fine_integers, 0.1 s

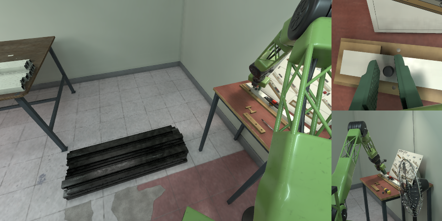R 1044 43 890, 48 -22 -85, -43 -90 0, 25. Camera 13 231 1519, 63 31 -71, 44 -90 0
104407,4256,88991,28416,-6439,8074,2458

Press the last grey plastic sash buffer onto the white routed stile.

104408,4256,89192,28415,-6442,8062,2458
